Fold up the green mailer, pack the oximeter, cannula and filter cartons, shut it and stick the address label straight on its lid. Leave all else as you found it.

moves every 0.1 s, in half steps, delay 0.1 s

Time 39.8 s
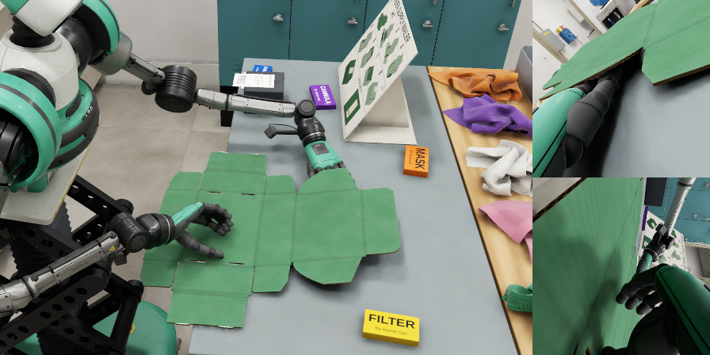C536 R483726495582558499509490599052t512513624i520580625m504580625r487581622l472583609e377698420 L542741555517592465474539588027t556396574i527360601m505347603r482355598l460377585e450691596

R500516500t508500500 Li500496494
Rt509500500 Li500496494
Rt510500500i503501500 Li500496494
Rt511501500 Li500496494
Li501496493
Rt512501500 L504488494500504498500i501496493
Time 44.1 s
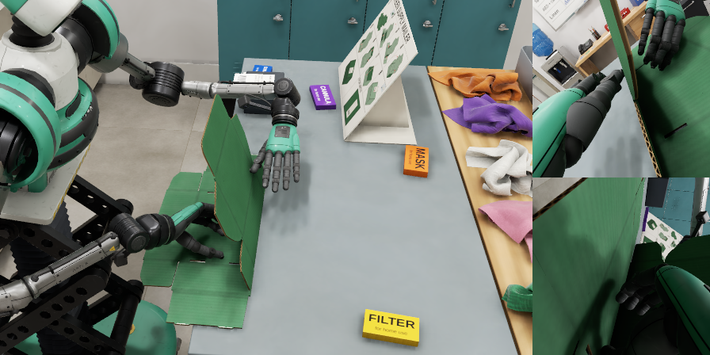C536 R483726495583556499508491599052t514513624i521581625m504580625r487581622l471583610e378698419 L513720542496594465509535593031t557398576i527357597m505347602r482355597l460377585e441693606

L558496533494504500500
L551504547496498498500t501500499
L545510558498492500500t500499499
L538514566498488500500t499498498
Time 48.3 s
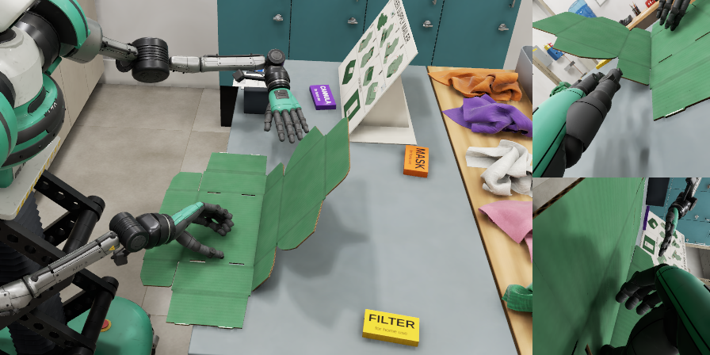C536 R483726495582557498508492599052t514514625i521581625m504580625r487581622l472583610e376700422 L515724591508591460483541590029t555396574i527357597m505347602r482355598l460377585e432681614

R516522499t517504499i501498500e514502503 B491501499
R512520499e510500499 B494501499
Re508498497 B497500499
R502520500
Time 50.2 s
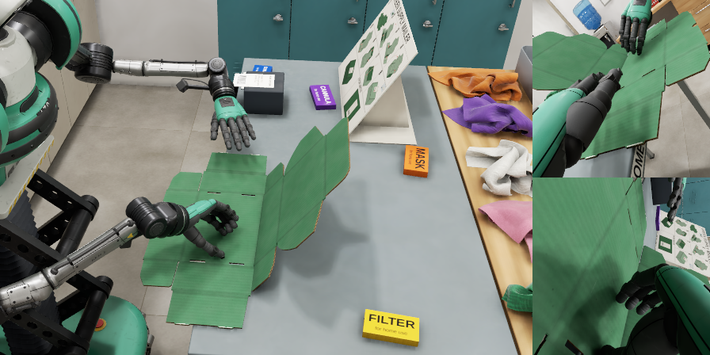C536 R484725495564577498510494599052t514514624i521581625m504580625r487581622l472583610e385699423 L479727583512590459476543587029t555396574i527357597m505347602r482355597l460377585e392691629

R500522498503498534500i502496500 L395514466498492502500
R500524498503498534500 L398514456498492500500
R500524498502500532500t516503500 L404516447498490500500
R498524498502500532500 L405516443498488502500
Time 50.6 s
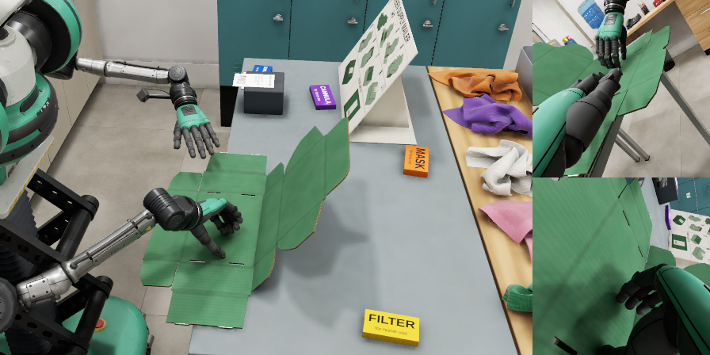C536 R485725495549587499510495599052t514514624i521581625m504580625r487581622l472583610e393698424 L457729575516590458471544585029t555396574i527357597m505347602r482355597l460377585e368689630

R498524498501500534500 L405516441496486502500
R498526498501500534500i502496500 L407514441496486500500
R496526498502500532500 L409516439498488500500
R496526498502500532500 L413518439498488500500
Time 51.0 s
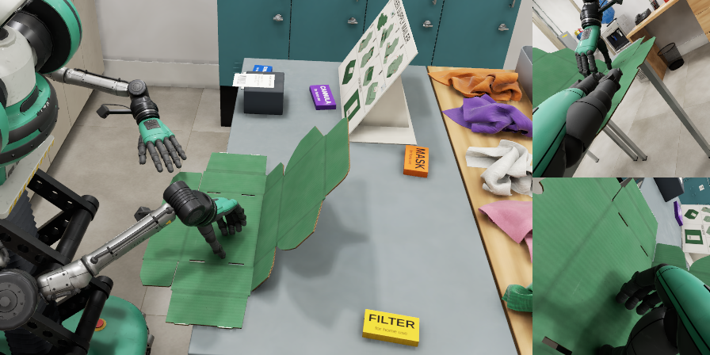C536 R485725496531595499511497599051t515514625i521580625m504580625r487581622l472583610e401696427 L437733563520589458462546580029t555396574i527357597m505347602r482355597l460377585e345686622

R496526498501500534500t515502499 L431532437498490500500
R496528496501500534500 L455552433500492500500
R498528498500500532500 L475570430500494500500
R498528496500500532500t510502500 L486580429498496500500
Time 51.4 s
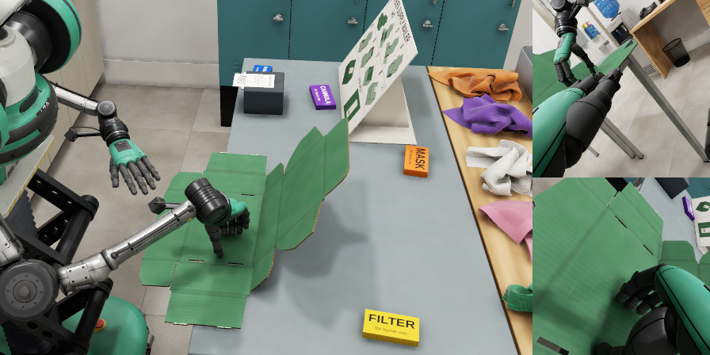C536 R485725496511599500511499599051t520514624i521580625m504580625r487581622l472583610e409694431 L424741549523588459457547577029t555396574i527357597m505347602r482355597l460377585e331681612

R494526496500500524500t506501500 L494562444498498500500
L498528474
R490526497498498506500t502500501i501498501
Rt501500501
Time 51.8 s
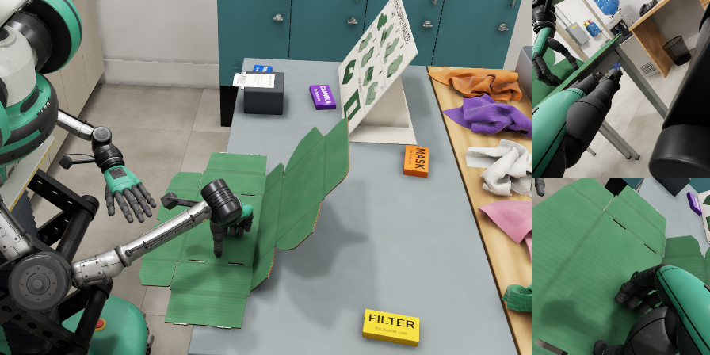C536 R486725496500600501511499599050t523515624i522579625m504581625r487581622l472583610e414693434 L423751540524588459456547576029t555396574i527357597m505347602r482355597l460377585e331687605

Rt499500501 L502500500
Rt498499500i500499500
Rt497499500
R494528496t497499500i500501500
R496530496t496499501
Rt495499501m500500501
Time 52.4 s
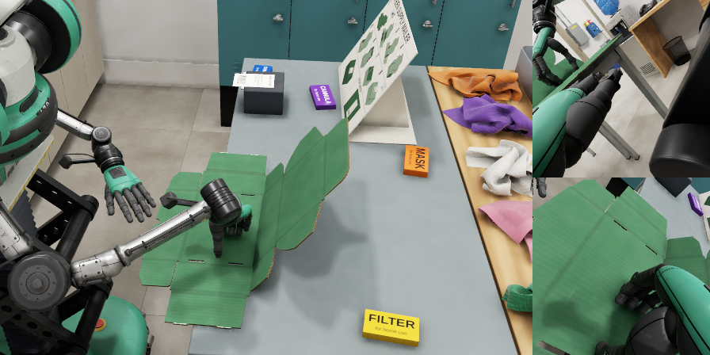C536 R485725496499600501511499599050t520514624i521578625m504580625r487581622l472583610e414693434 L423751540524588459456547576029t555396574i527357597m505347602r482355597l460377585e332687605

R496532494t494499501
Rt493498500i501502501
Rt492498500
Rt492498500i500503501
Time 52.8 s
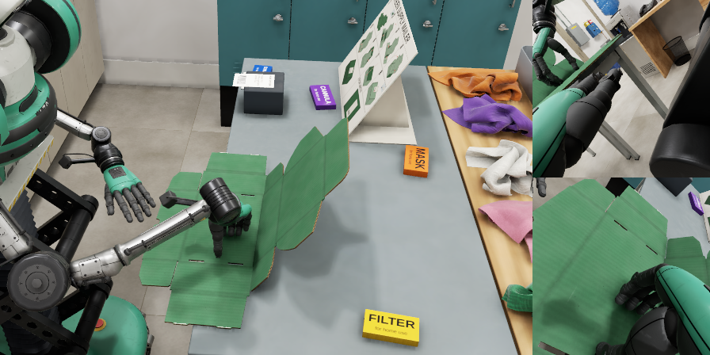C536 R485725496499600500511500599050t519514625i521578625m504580625r487581622l472583610e414693434 L423751540524588459456547576029t555396574i527357597m505347602r482355597l460377585e332687605

R498532494t491498500i500503500
Rt491498500m500501501 L508500495
Rt490498500 L525498480502496502500
Rt490498499i501502500 L543496463502494502500
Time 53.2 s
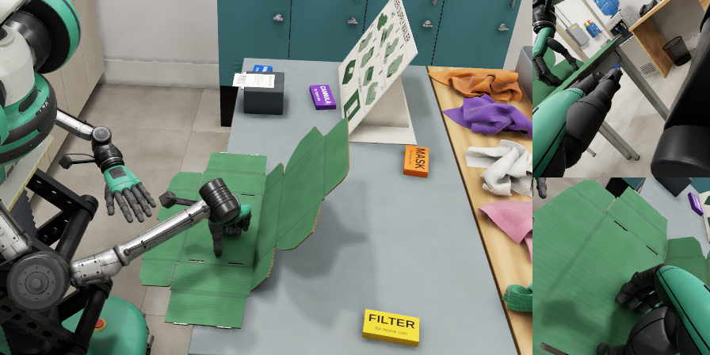C536 R484725496499600500511500599051t518514625i521580625m504580625r487581622l472583610e413693434 L423751539524588459455547576029t555396574i527357597m505347602r482355597l460377585e332688605

Rt489498499 L553494454
Ri501503500m501502501 L550492452500496500500
Rt491498499 L543486455
L533476457
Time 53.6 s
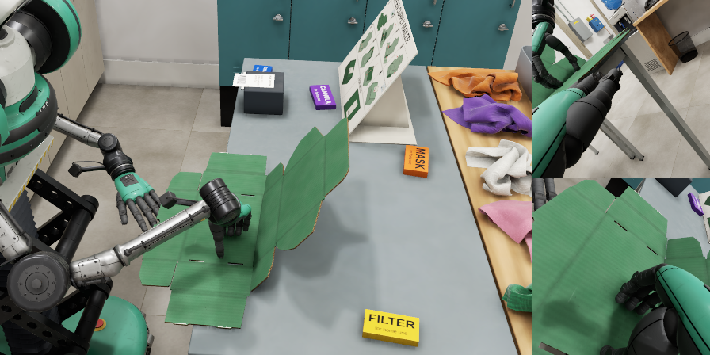C536 R485725496499600501511499599052t513513624i521580625m504580625r487581622l472583610e413693434 L433750530525589461453547575029t555396574i527357597m505347602r482355598l460377585e338695601

L521464458
Rt497500500 L513456461500504502500r500500499
Ri500503501 L513448465504506504500r500500499e517516489
Rt500501501m500502502 L520444470506506504500e527522490
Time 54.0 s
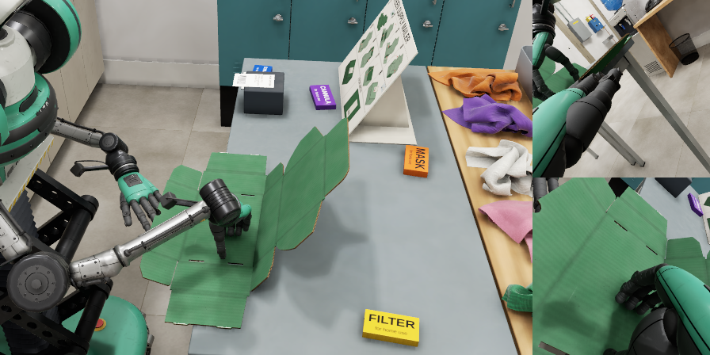C536 R485725496499600501511499599053t510512624i522580625m504580625r487581622l472583610e413693434 L436743522523589461453546576029t555396574i527357597m505347602r482357600l460377586e340700594

Rt501501501 L530440476510508505500r500498497l499499498e543530489
Rt502501501i499503501 L539438481515508507500r500498498l499498497e568536495
Rt503501501 L545442488519508509500r500498498e586540493
R498532496498500504500t504501500m500502501 L548450496523508510500l497495493e604540498
